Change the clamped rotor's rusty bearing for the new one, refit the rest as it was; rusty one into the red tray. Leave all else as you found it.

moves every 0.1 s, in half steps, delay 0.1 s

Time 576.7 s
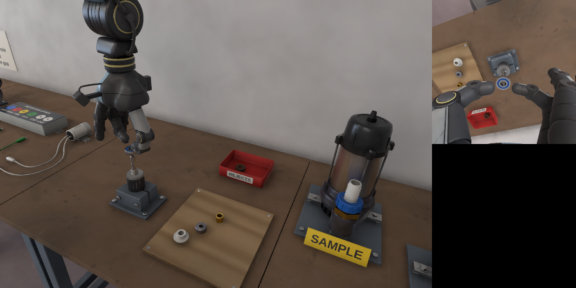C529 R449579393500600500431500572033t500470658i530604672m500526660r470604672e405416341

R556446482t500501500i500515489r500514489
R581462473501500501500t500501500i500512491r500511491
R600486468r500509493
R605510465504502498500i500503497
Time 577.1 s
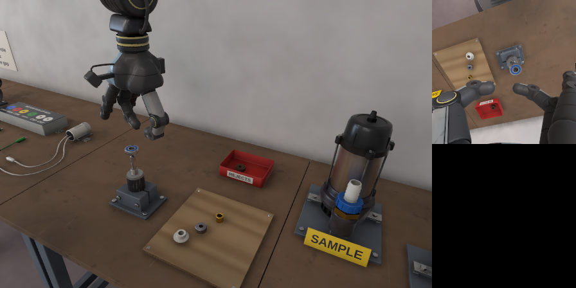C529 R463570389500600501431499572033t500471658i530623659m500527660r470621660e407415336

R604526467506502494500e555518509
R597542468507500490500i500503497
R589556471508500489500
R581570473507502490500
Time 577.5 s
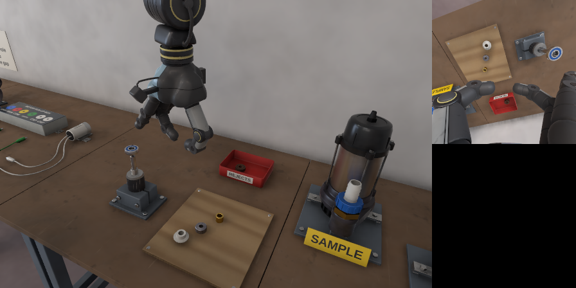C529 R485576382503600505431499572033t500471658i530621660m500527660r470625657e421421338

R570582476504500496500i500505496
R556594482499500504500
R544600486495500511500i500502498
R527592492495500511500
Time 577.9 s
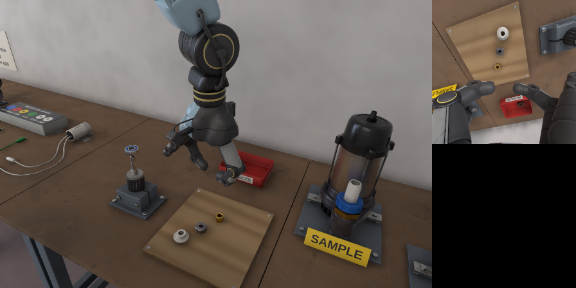C529 R499595377502600506431497573033t500471658i530625657m500527660r470624657e442433341

R514576497496500507500
R504552498499502504500
R500536500
R500520500
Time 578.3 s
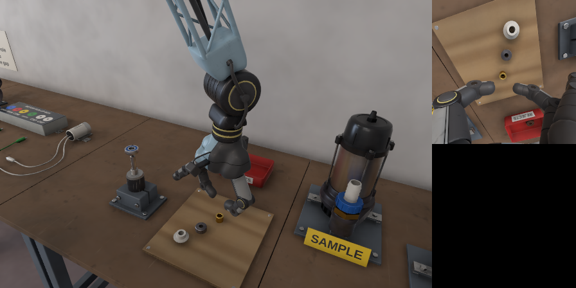C529 R502609376496600504432495573033t500471658i530625657m500527660r470624657e453442344

R499512499
hold
hold
hold
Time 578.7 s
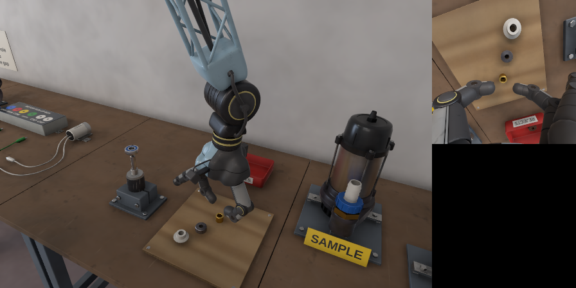C529 R502612376496600504432495573033t500471658i530625657m500527660r470624657e454443344

R500500500
hold
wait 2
R499510501
R499520501
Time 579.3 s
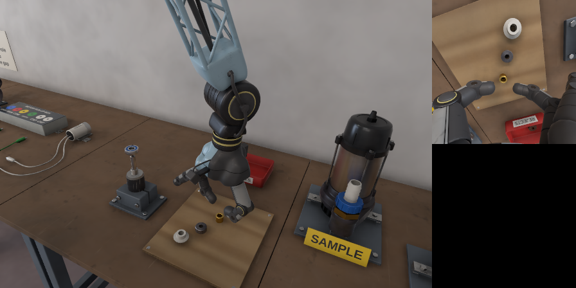C529 R502613376496600504432495573033t500471658i530625657m500527660r470624657e454444345

R499530501
R500532500
R499528499
R500518500
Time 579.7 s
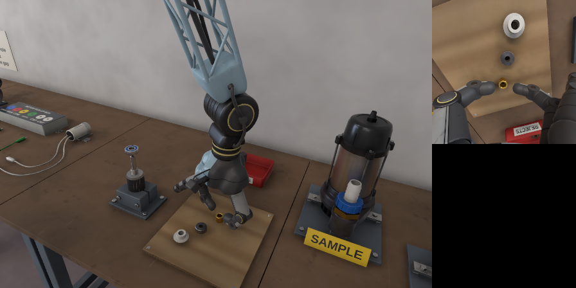C529 R502619376496600504432495573033t500471658i530625657m500527660r470624657e458448346

R499512499
R500508500
hold
hold
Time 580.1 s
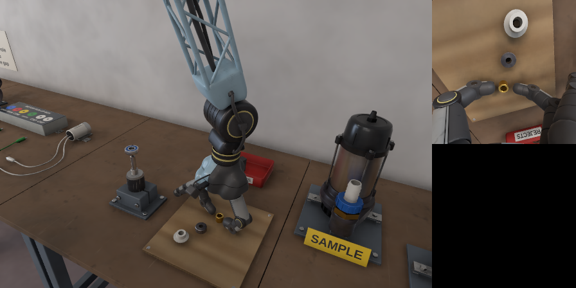C529 R502621376496600504432495573033t500471658i530625657m500527660r470624657e459449347

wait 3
Rt500503500m500497500
Rt500505500m500495500
hold
Rt500504500m500495500
Rm500495500
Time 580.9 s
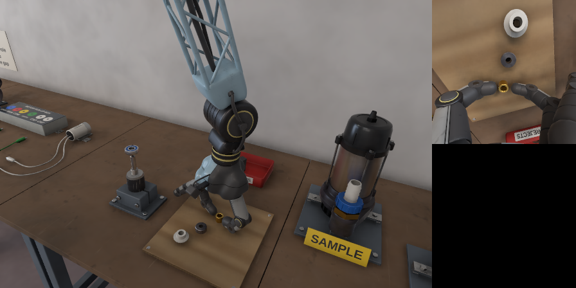C529 R502621376496600504432495573024t500475658i530625657m500523660r470624657e459449347

Rt500503500m500495500
Rt500503500m500495500
Rt500504500m500495500
Rt500499500m500499500
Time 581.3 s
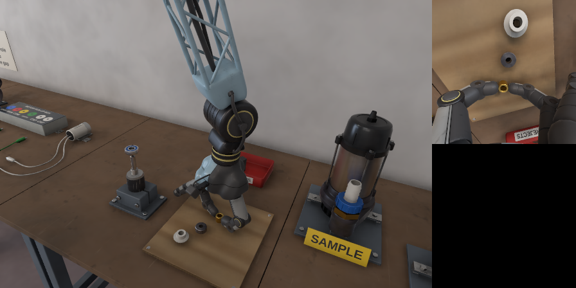C529 R502621376496600504432495573016t500478658i530625657m500517660r470624657e459449347

Rt500500499i500497503m500498499r500499501
Ri500494505r500496503
R500496500t500502499i500494505m500497499r500495504
R500490500r500496503e490492507
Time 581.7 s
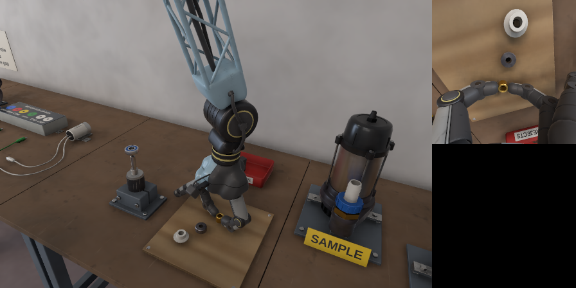C529 R502621376496600504432495573016t500477658i530621660m500517660r470621660e459449347

R499484499i500495504r500494505e487488505
R497476500t500502499i500495504r500494505e484484496
R499466501500500497500r500495504
R496446504501500496500r500498501
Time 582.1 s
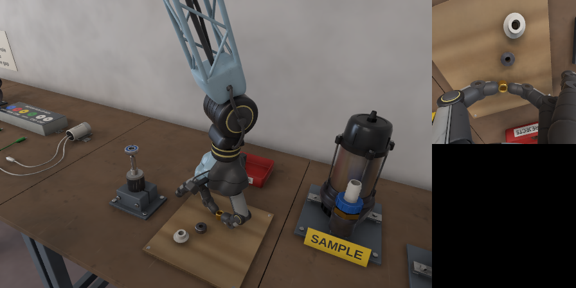C529 R502617376497600504432495573015t500478658i530615665m500516660r470615665e455445347

R490424504504498493500
R483408503505500489500i500499500r500499500
R473404508507500487500
R462406514505500491500
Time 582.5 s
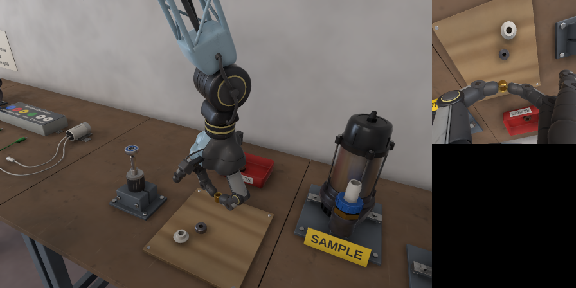C529 R499600377504600507432497573015t500478658i530613666m500516660r470613666e440432341

R454410514i500499500
R444416518499500504500
R434424523496500510500
R427432524493500513500
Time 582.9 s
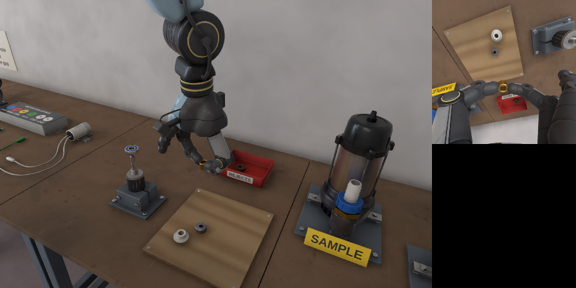C529 R488580381505600508432497573015t500478658i530612666m500516660r470612666e422421336

R421440527492500514500
R414452529492500511500
R410464530496500507500
R406480532
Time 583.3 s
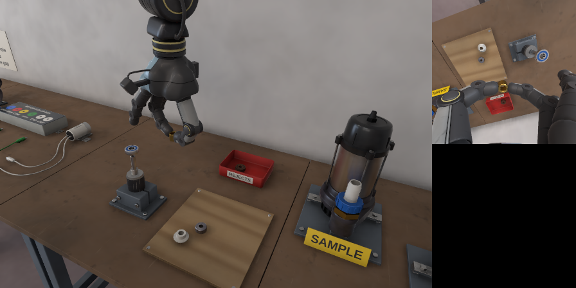C529 R470569386498600504432496573015t500478658i530612666m500516660r470612666e408415334

R406496532
R419514527
R441528518
R468534511
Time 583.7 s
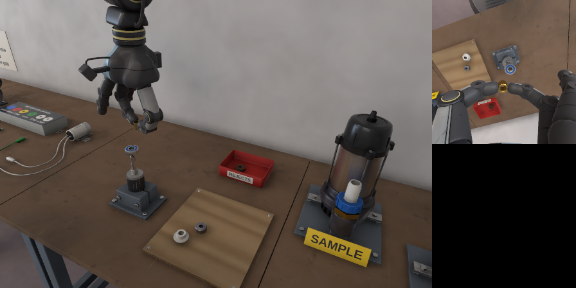C529 R452569393497600503432496573015t500478658i530612666m500516660r470612666e401413335

R487530505
R497522500
R500514500
R500508500
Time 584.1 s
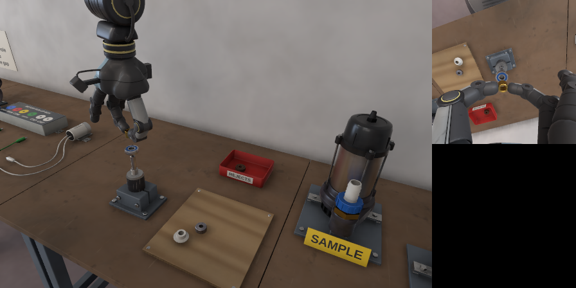C529 R449575393497600503432495573015t500478658i530612666m500516660r470612666e404415338

hold
hold
hold
Rt500502500m500497498
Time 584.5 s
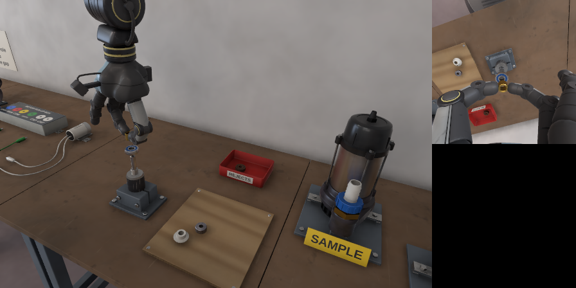C529 R449576393497600504432495573015t500478658i530612666m500516660r470612666e405415338

hold
hold
R503512500t500504498i500501500m500492496
R503526500t500509496i500499502m500486492r500497502
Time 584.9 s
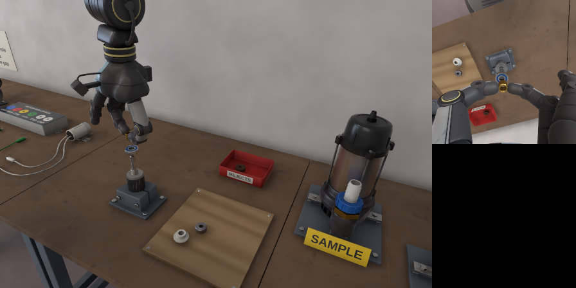C529 R449576394497600504432495573015t500478658i530612666m500516660r470612666e405415339

R503530500t500513493i500495503m500480488r500494504
R500526500i500492505r500492505
R499520499t500513494i500492505r500492505
R499518499i500492505r500492505
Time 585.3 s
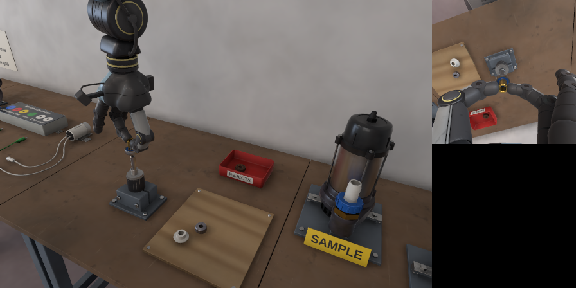C529 R449582393496600504432495573012t500479657i530607670m500515659r470606670e410417342

R500516500i500492504r500492504
R499520499499504499500i500494503r500493503
R500524500499530499500i500495502m500480490r500495502
R499526501500558500500
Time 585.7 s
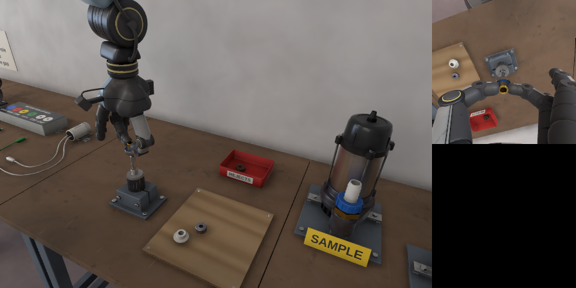C529 R449583393497600503435496576012t500480656i530598675m500516658r470597675e410418344

R500528500500570500500
R499528499499572501500
R499528499499572501500
R499528499500572500500
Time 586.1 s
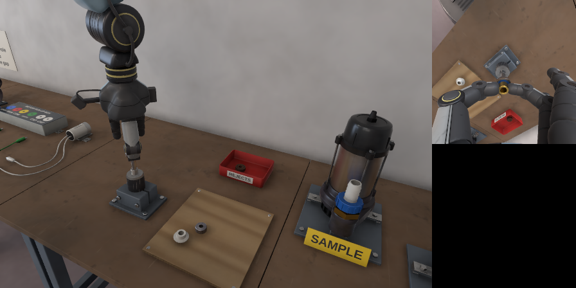C529 R450586393499600504480496598012t500480656i530596676m500516658r470595676e408418348

R500528500500572500500
R500528500500572500500
R500526500500568500500
R499524501500558500500i500499501r500499501
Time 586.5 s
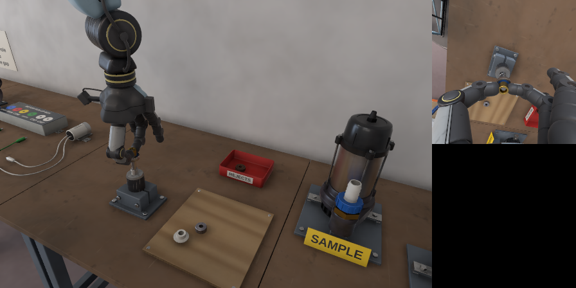C529 R450588393501600505533495594012t500480656i530596676m500516658r470595676e405419353

R499520501500536500500
hold
hold
R499522501499470501500
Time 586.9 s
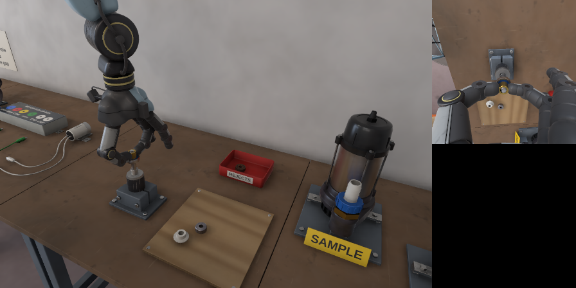C529 R450589393503600504552495585012t500480656i530595676m500516658r470595677e404420355

R499528501499442501500e534512508
R499532501500432500500
R499532501500430500500
R499532501500428500500
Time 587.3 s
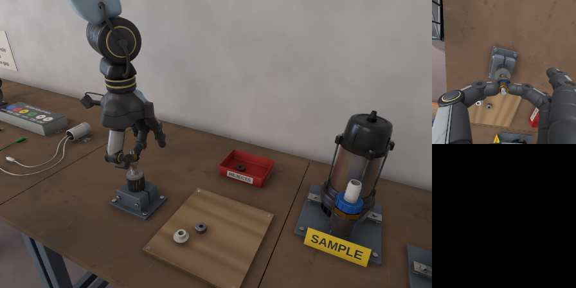C529 R450591393501600505515495599012t500480656i530595676m500516658r470595677e409421354

R499532501500428500500
R497532500501430501500
R497530500500432503500
R497526500499438501500
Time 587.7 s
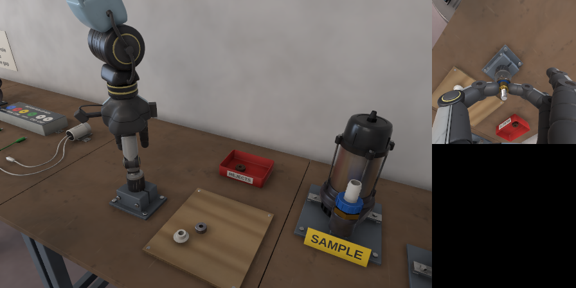C529 R449594393499600504463496593012t500480655i530595676m500516658r470595677e417423351

R497522500500446500500
R499522501501450501500
R499522501500450503500
R497522500500460503500
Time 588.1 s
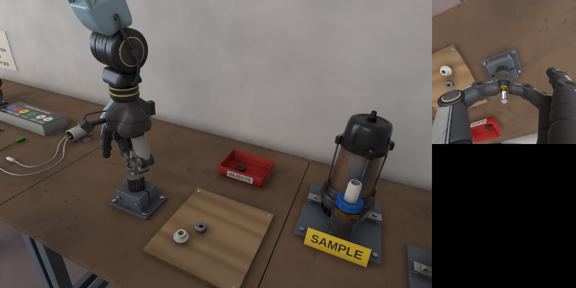C529 R449595393498600503429496571012t500480655i530595676m500516658r470595677e421423349

R497522500501474501500
R499522501501486501500
hold
hold
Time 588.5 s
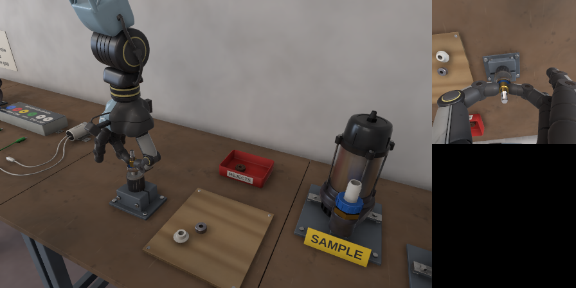C529 R449595393497600503419496558012t500480655i530595676m500516658r470595677e422424347

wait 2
R499516501t500506498m500489496
R499510501499498501500t500499500m500499500
R499504501m500500501
R500502500t500499500m500501500
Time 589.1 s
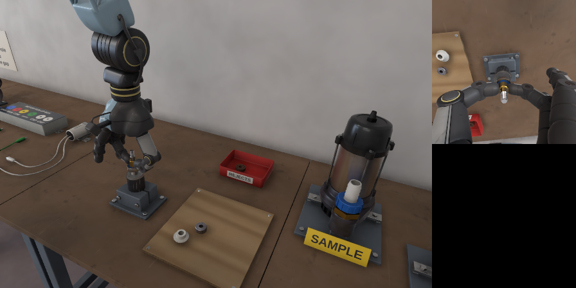C529 R449595393497600502418496558014t500479655i530595676m500516658r470595677e422424347

R500500500
R500498500t500499500m500501500
R500492500t500495501i500502499m500505500r500502499
R499486499t500492502i500515492m500508501r500516491
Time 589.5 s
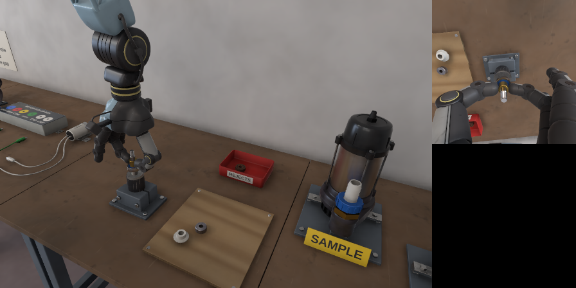C529 R449594393497600502418496557018t500477655i530595676m500519658r470595676e421423347

R499476499i500522487r500520488
R500464500t500497501i500522486m500504501r500519488
R501448501t500500501i500514490r500514490
R503436497500502500500i500508493r500510492
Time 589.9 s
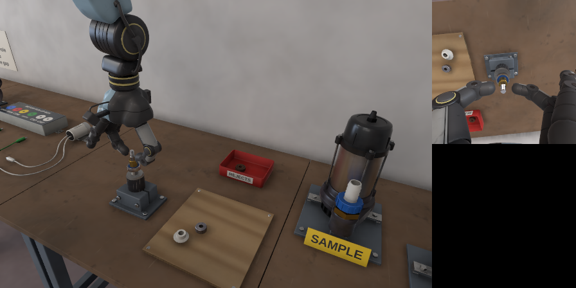C529 R449586393497600502418496557031t500471657i530620662m500525659r470617663e416419342

R511426488500510500500i500505496r500507494
R524422475500522500500i500503497m500500501
R546436455499532501500i500505496
R564460436499540501500
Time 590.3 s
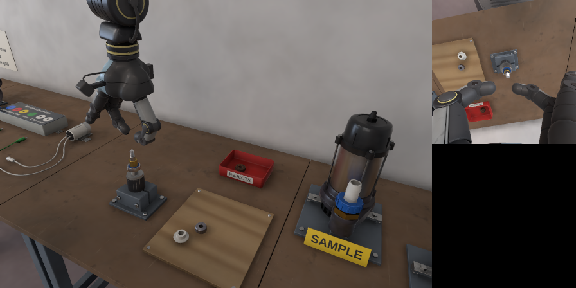C529 R454571388497600503428496569030t500472658i530622660m500525660r470624657e405414332

R573494426500548503500i500503497r500501499
R572522425500552500500i500501499
R566548431499554499500
R561564439499554499500
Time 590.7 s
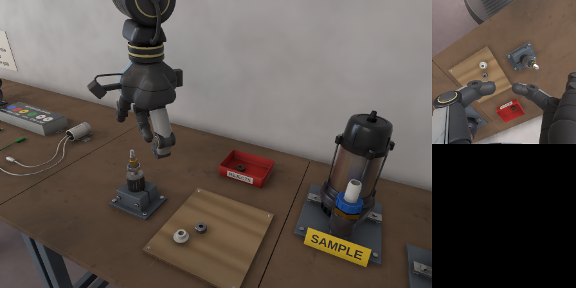C529 R469574372498600505458495591030t500472658i530625657m500525660r470624657e410415329

R553580448500554500500
R542592457499552499500
R530600468499548499500
R521602478499542499500
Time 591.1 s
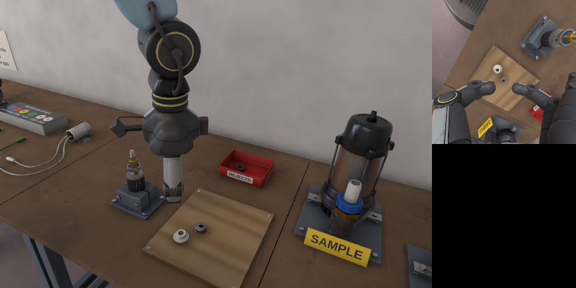C529 R479593363499600505496495600030t500472658i530625657m500525660r470624657e428423334

R512590484500530497500
R504574493500520497500
R500552497500512497500
R500534500
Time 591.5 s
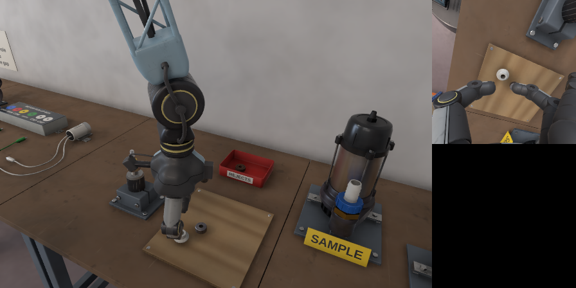C529 R481609360500600505514495599030t500472658i530625657m500525660r470624657e442432340

R500520500500502500500
R499512501
hold
hold
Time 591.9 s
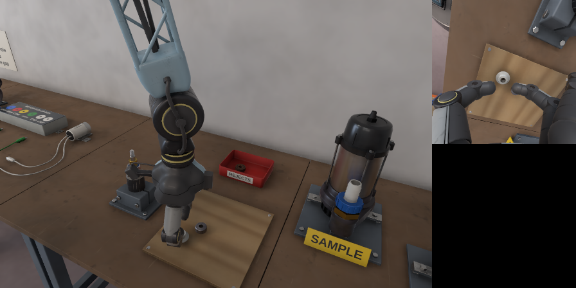C529 R481612360500600505515495599030t500472658i530625657m500525660r470624657e444435341

hold
hold
hold
R500510500t500497500m500504500
R499522501t500493500m500507500
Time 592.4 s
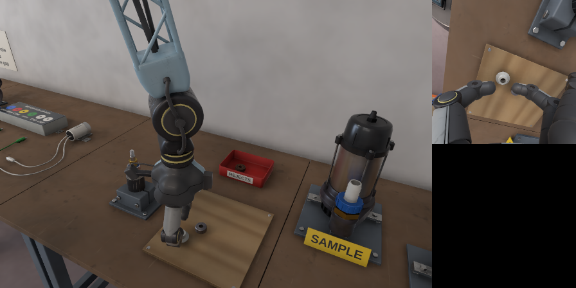C529 R481613360500600505515495599031t500472658i530625657m500526660r470624657e445435341

R499530501
R500532500
R499526499
R500518500
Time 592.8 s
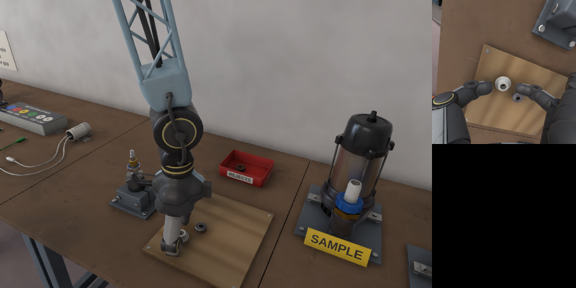C529 R481619360500600505515495599043t500466657i530625657m500532660r470624657e450440342

R499512501
R499508501
R500504500
hold
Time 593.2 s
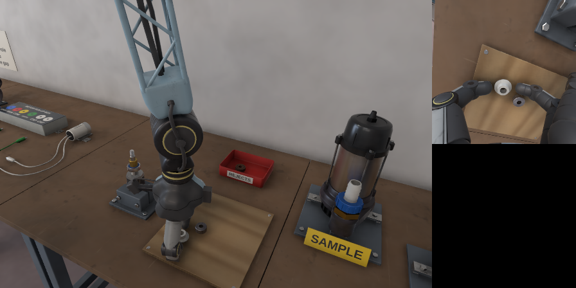C529 R481621361500600505515495599044t500465658i530625657m500532660r470624657e452441343

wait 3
Rt500505500m500496499
Rt500507500m500495499
Rm500495500
Rt500504500m500495500
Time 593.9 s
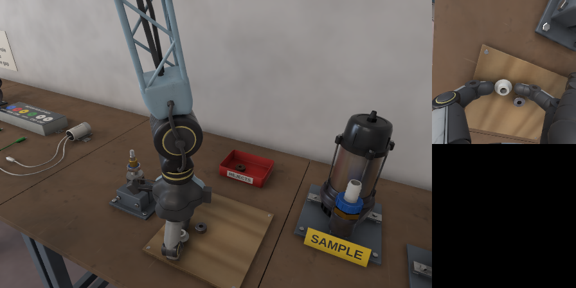C529 R481621361500600505515495599034t500470657i530625657m500528660r470624657e452441343

Rt500503500m500495500
Rt500499500m500495500
Rm500499500r500500501
Rt500500499i500496504m500498499r500497503
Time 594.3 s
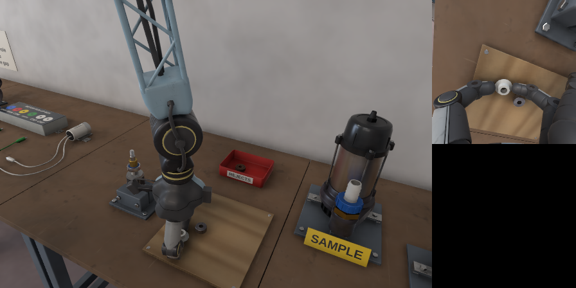C529 R481621361500600505515495599030t500471658i530625657m500524660r470625656e452441343

R500498500i500494506m500499499r500494505
R500496500t500503499i500493506m500497499r500493506
R500490500r500492506
R500484500t500502500r500493506
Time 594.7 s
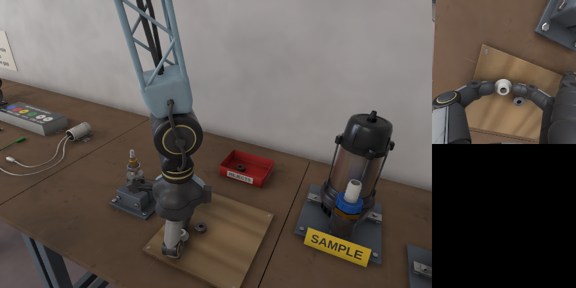C529 R481620361500600505515495599029t500471657i530616664m500524660r470618663e451440343

R499474499500496500500r500494505
R497460500500494500500t500502500r500496503e466472495
R497438503500488500500r500501499e446458490
R493416507500480500500i500502498m500497499r500502498
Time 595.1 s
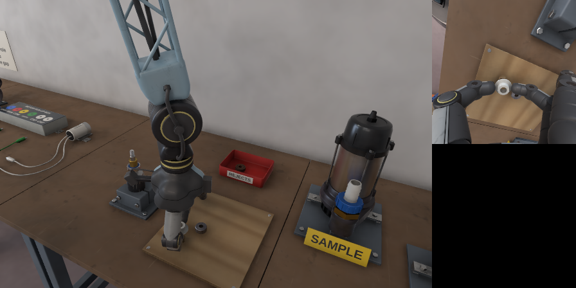C529 R480611361500600505510495599029t500472658i530615666m500524660r470612667e443434341

R489402512500474500500r500500499
R482398519500468500500r500498501
R475400529499462501500r500497502
R468402533499460501500
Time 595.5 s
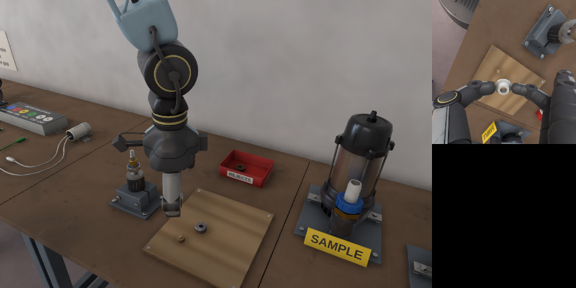C529 R476589365500600505486495599029t500472658i530612668m500524660r470612667e424421334

R460408542500458500500
R452418551501458501500
R446430559500458503500
R439442566499460501500
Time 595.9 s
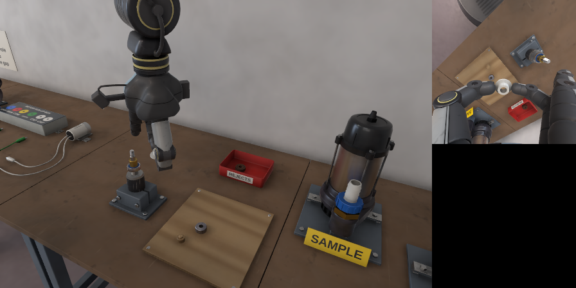C529 R466571375498600505456495590029t500472658i530611668m500524660r470610668e407414329

R434460572499464501500
R429484574500468503500
R441510565501474501500
R457534545501482501500
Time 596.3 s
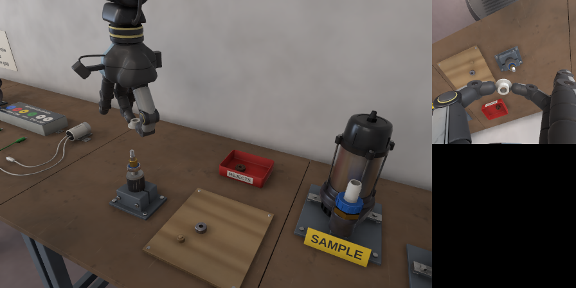C529 R452567390497600503436496577029t500472658i530611668m500524660r470610668e401413331

R475540526501490501500
R490536510501496501500
R497524503501498501500
R499516499
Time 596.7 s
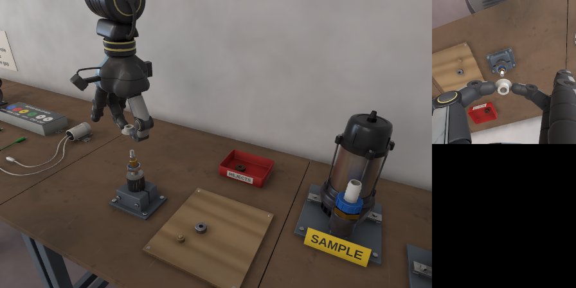C529 R449574394497600503432495573029t500472658i530611668m500524660r470610668e406415336

R501508499
hold
R500500500
hold
hold
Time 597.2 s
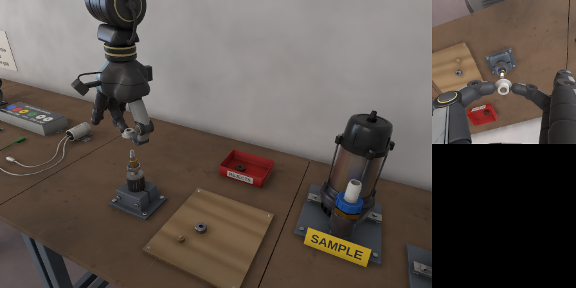C529 R449575394496600504432495573029t500472658i530611668m500524660r470610668e407415336

hold
R499510499
R500524500
R501534499
R501536499
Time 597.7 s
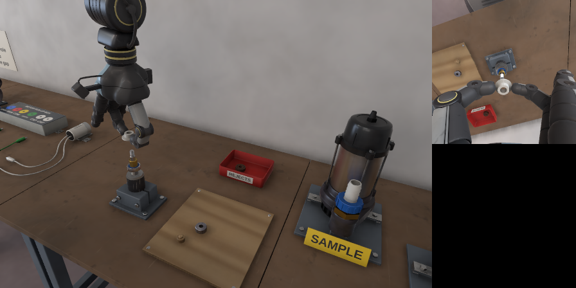C529 R449579394496600504432495573029t500472658i530611668m500524660r470610668e410417338

R500532500
R499528501
R499522501
R500516500
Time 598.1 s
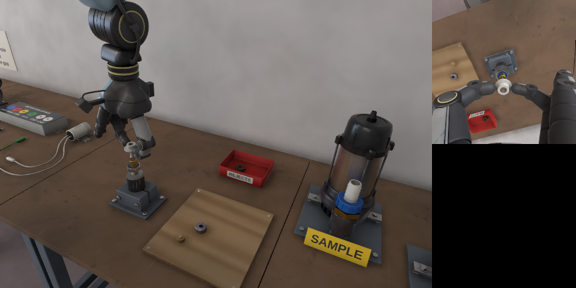C529 R449586394496600503432495573029t500472658i530611668m500524660r470610668e415419342

R501516499
R500522500
R500522500
R500516500
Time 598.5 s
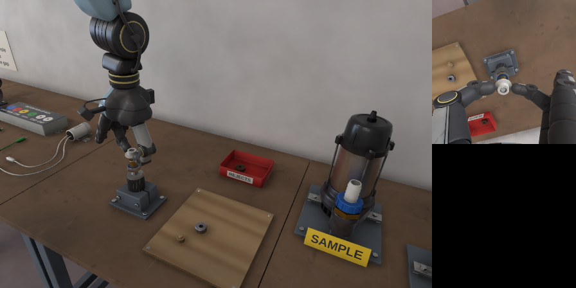C529 R449590394496600503432495573029t500472658i530611668m500524660r470610668e418421344

R499512499
R500508500
R499504501
R499502501
